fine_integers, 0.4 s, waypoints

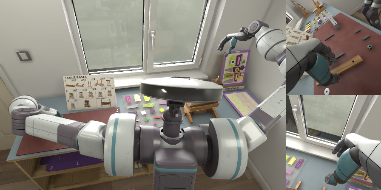R 848 -463 535, -5 33 -94, 99 16 0, 76, tips 21 10 153, 30 106 155, 6 106 154. L 522 795 54, 0 0 -100, -21 98 0, 40, tips 22 -28 153, 34 -88 155, 9 -87 154. Base. Camera -312 112 1112, 75 0 -67, 2 -100 2
84750,-46282,53473,-18597,-21745,-3229,7607,2105,967,15338,3016,10636,15505,574,10593,15444,52178,79487,5421,-3389,31203,-12,3954,2165,-2784,15278,3382,-8821,15452,897,-8735,15385,0,0,0

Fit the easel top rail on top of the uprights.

84757,-46299,53476,-18597,-21743,-3229,7596,2094,1003,15337,3012,10656,15505,577,10613,15448,52212,79504,2660,-3387,31208,-5,3990,2154,-2795,15278,3373,-8794,15436,898,-8739,15381,1,-15,-1
